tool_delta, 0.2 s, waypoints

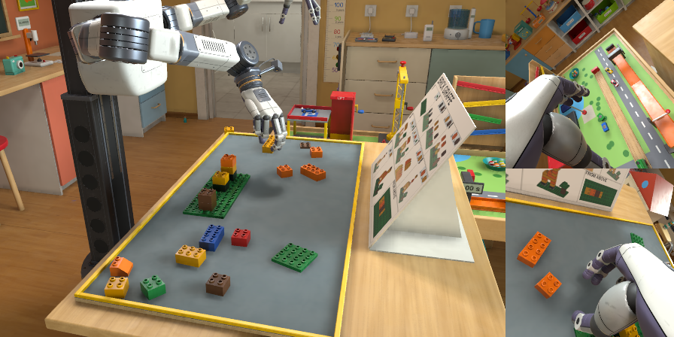R 36 413 1101, 0 100 0, 56 0 -83, 44, tips 15 17 124, 24 76 125, 6 76 125, -10 40 66, -21 39 60. L 154 180 1655, 0 100 0, -97 0 25, 96, tips 15 12 123, 21 -106 124, 4 -106 125, -13 -107 122, -28 -104 102. Camera 517, -1 40 91, 100 1 0

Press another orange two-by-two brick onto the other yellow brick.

R539516531499501527499t500499500i500500500m500500500r500500500l500500500 L500500500500500500500
